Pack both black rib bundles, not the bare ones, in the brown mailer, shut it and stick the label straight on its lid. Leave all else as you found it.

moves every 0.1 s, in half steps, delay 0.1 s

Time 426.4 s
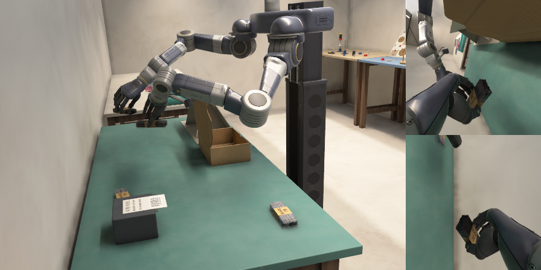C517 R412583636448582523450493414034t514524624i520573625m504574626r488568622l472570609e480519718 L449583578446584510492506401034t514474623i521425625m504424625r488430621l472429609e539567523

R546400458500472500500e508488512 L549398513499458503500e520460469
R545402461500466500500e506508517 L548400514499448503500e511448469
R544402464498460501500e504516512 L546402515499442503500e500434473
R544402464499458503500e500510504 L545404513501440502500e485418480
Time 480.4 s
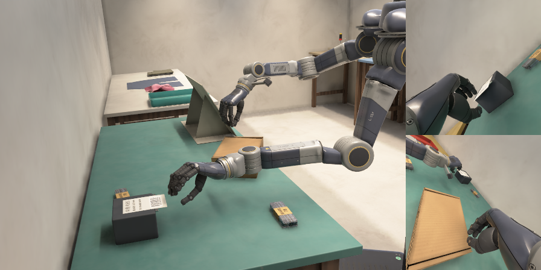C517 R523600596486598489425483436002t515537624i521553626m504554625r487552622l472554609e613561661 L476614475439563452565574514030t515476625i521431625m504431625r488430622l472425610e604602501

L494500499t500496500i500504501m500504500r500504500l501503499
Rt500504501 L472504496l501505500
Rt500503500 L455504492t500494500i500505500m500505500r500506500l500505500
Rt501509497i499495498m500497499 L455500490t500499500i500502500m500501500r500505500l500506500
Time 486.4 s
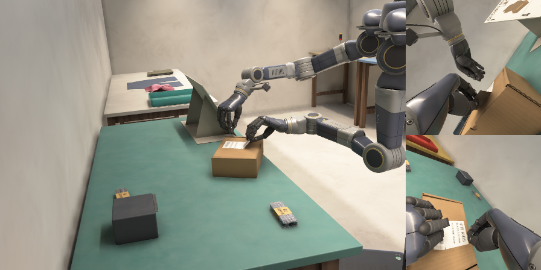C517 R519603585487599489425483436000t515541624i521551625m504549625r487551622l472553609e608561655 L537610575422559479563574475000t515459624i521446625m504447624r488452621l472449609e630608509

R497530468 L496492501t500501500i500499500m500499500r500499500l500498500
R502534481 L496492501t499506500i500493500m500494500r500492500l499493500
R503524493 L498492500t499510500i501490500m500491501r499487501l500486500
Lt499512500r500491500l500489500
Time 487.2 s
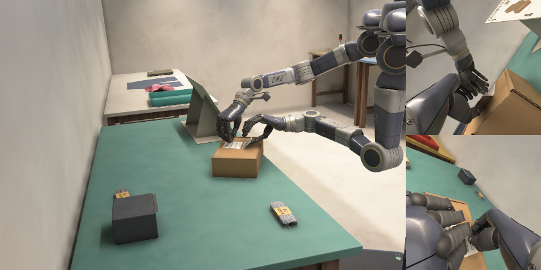C517 R518610579487598489425483436000t515541624i521551625m504549625r487551622l472553609e605564650 L535608575422559479563574475022t515474624i521436625m504437625r488436622l472434610e629608509

Lt499501500
R502496500 Lt499499500
Lt499498500
Lt499497500
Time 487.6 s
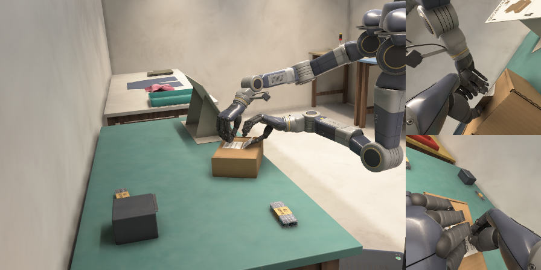C517 R518610579487598489425483436000t515541624i521551625m504549625r487551622l472553609e605564650 L535608575422559479563574475023t515474624i521436625m504436625r488436622l473434610e629608509

hold
L502500500t499498500
R502504498 Lt499498501
R502514498
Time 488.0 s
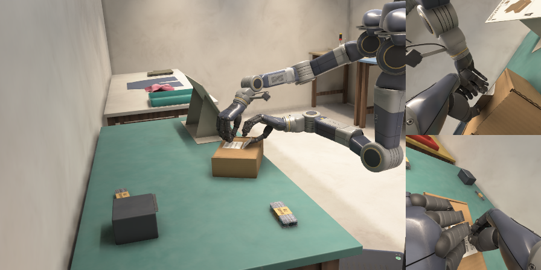C517 R518610579487598489425483436000t515541624i521551625m504549625r487551622l472553609e605564650 L535608575422559479563574475020t515471624i521436625m504436625r488436622l473434610e629608509

R505524503503500497500
R511530512508500492500
R513532513510500492500t501506498i499495498m500499499 L502504498
R511530512t502514495i499489496m500495498 L505512497
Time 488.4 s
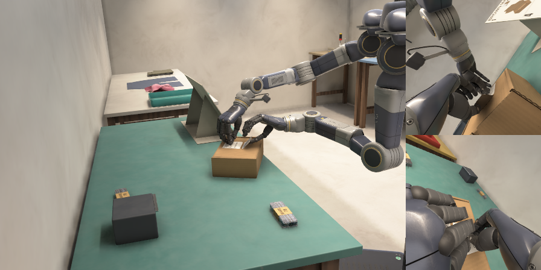C517 R519613580488599491425485436000t515544622i521552626m504551625r487551622l472553609e605564649 L536608575422559479563574475019t515470625i521436625m504436625r488436622l473434610e629608509

Rt503521491i498484493m501492497 L514512497t500500499
L522502497
L531490493
L541482489
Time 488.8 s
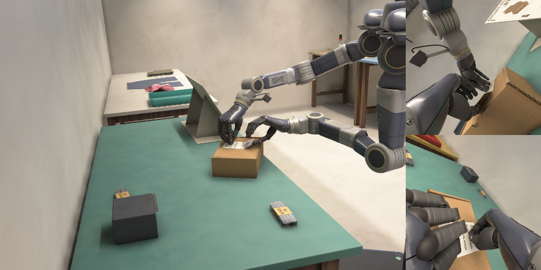C517 R520613579489599491425486435000t514546622i517553626m505549625r487551622l472553609e605564649 L539610574422559479563574475019t515470624i521436625m504436625r488436622l473434610e631608508

R500520508502500498500e500500500 L545474480t500501500
R492502502497500503500e500498502 L545466463
R503488493495502505500 L534460443t500505500i500495500m500495500r500495500l500495500
R531482485 L516456427
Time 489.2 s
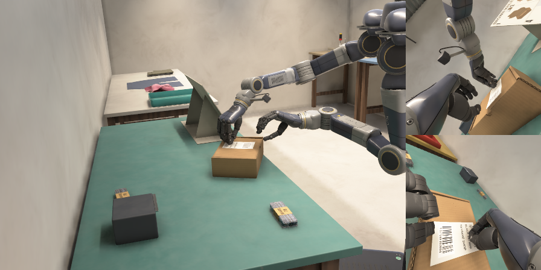C517 R519612579487599489425483436000t514545623i517553626m505549625r487551622l472553609e606564650 L549602566422559479563573475021t515471624i521435625m504435625r488435622l473433610e643608501

R550488485 L502454416t500508500i500492500m500492500r500492500l500492500
R543506488 L495456413t500507500i500494500m500493500r500493500l500493500e568482485
R528524498503500497500 L491456414t500507500i500494500m500493500r500493500l500493500
R521534510506500492500 L487456413t500508500i500493500m500493500r500493500l500492500
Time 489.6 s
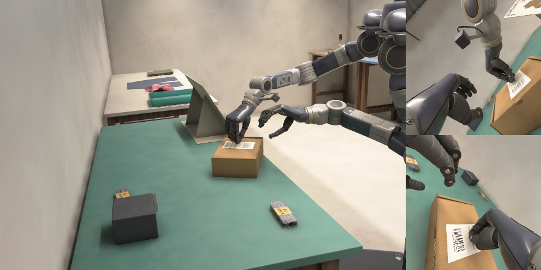C517 R527612577487599489425483436000t514545623i517553626m505549625r487551622l472553609e609566653 L549594550422559479563573475037t515479624i521427625m504427625r488426622l473425610e654605497

R515530513508500490500 L489466433i500494500
Rm500494497 L495484468
hold
Lr500499500
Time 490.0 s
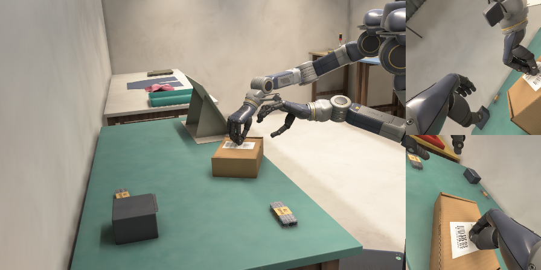C517 R528613577489599492425486436000t514547622i516555626m504550625r487551622l472553609e609566654 L547588538422559479563574475049t514486624i521421625m504421625r488421622l473418610e662602497

R505520505502498498500
R497502497498500502500
R508488490495500503500e505500505
R535482484e514498515
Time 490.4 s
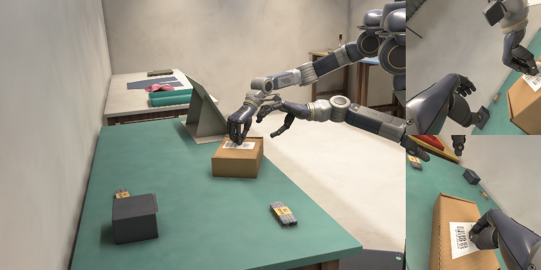C517 R528613577487599490425484436000t514547622i517554626m504550625r487551622l472553609e609566654 L547589538422559479563574475050t515486624i521421625m504421625r488420622l473418610e662602497

R548488487t503511495i503487495m500496498
R541508489t502502499i504492498m500499500
R526524498503500497500t501496500i504495499m499500500
R520532508508500492500
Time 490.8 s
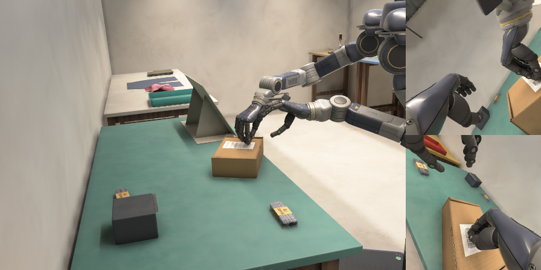C517 R536612574487598489425483436000t515545623i521554626m504550625r487551622l472553609e613568656 L547588539422559479563574475050t515486624i521421625m504421625r488420622l473418610e662602497

R515528513510500492500
R511528512t501507497i499492497m500497499
Rt502517493i498485494m501495498
Rt502520491i498481492m501494497
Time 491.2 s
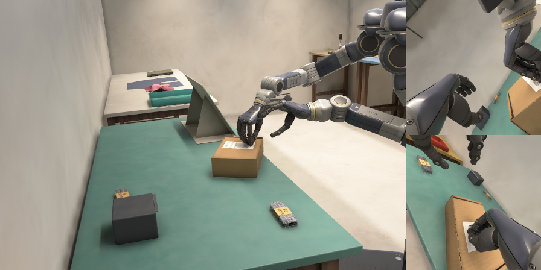C517 R538613575489599491425486435000t516546621i522556627m503549624r487551622l472553609e613568657 L547588538422559479563574475050t515486624i521421625m504421625r488420622l473418610e662602497

R503518503502500498500
R499500494498500500500t502514493
R498470492497500505500t502508496i493489495m501499499r500501500
R504432501499500506500t501495502i495500499m500504501r500505500l500504500e493470516
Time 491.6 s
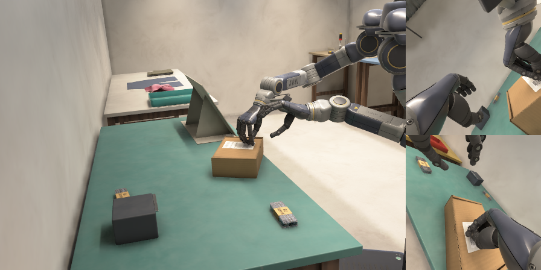C517 R537611575487599489425483436000t515555618i524546624m504547623r487551622l472553609e614568657 L546588539422559479563574475050t515486624i521421625m504421625r488420622l473418610e662602497

R528422523508502508500t500482506i497509501m500509501r500508500l500505500
R553436544515502513500t500472506i500517502m499515502r500512500l500513500
R567452561518504516500t500476506i501513503m499510502r500507500l500506500
R573462568520506518500t499467507i502520504m500519504r500512500l499511500
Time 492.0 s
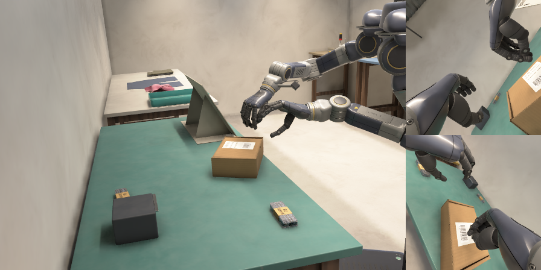C517 R544598582479598497426482436000t514556616i522550623m503551622r487561622l473562609e616563663 L547588538422559479563574475050t515486624i521421625m504421625r488420622l473418610e662602497

R575464569522506518500t499471508i501516505m500514504r500504500l500504500e567482551
R575464569524504517500t499465507i501518504m500515503r500510500l500510500
R559474552519502512500i499511500m500511500r500508500l500509500
R530490522510502506500t501492500r500507500
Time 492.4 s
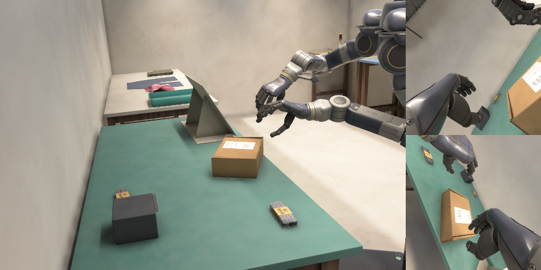C517 R559590597466593513425482436029t513523623i523569628m503567626r487570622l472571610e632560674 L547588539422559479563574475050t515486624i521421625m504421625r488420622l473418610e662602497

R507498505i499505499
Rt501499501m501501500
hold
hold
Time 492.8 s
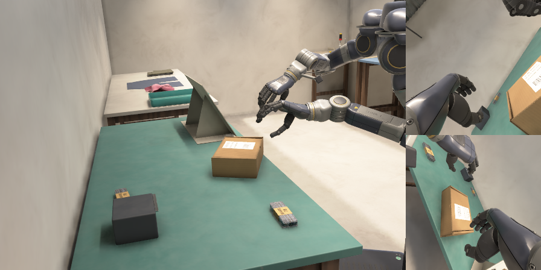C517 R561589599465592515425482436042t514518623i522575627m504575625r487575622l472577610e635560676 L546588539422559479563574475050t515486624i521421625m504421625r488420622l473418610e662602497

Rt501501501i499499499
L504500501
hold
hold
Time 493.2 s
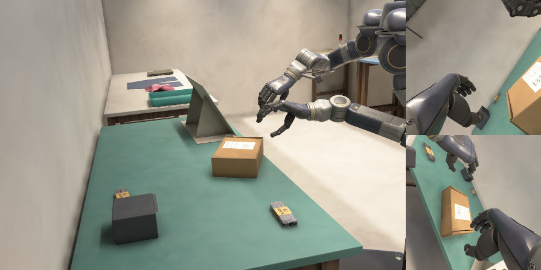C517 R561589599465592516425483436040t515519624i521574626m504574625r487575622l472577610e635560676 L547588539422559479563574475050t515486624i521421625m504421625r488420622l473418610e662602496

hold
L502500498
hold
hold
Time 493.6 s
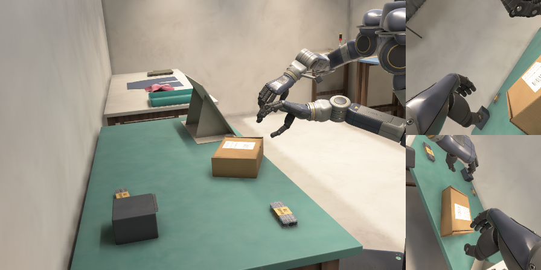C517 R561589599465592516425483436040t515519624i521574626m504574625r487575622l472577610e635560676 L547589539422559479563574475050t515486624i521421625m504421625r488420622l473418610e662602496

hold
hold
hold
hold
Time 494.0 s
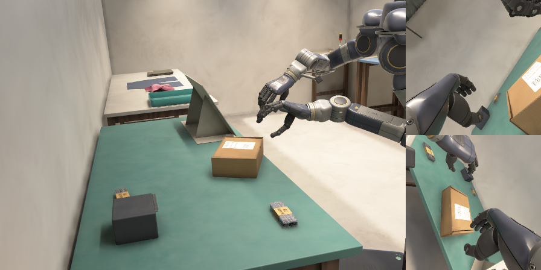C517 R561589599465592516425483436040t515519624i521574626m504574625r487575622l472577610e635560676 L547589539422559479563574475050t515486624i521421625m504421625r488420622l473418610e662602496

done
